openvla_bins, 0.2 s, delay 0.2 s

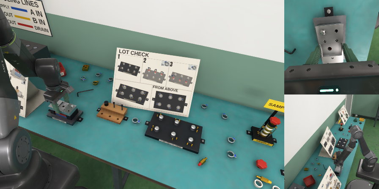R -387 58 870, -6 73 68, -34 62 -70, 58. Base. Camera 716, 5 -73 -68

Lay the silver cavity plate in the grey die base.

127 129 129 128 128 128 171 128 128 128
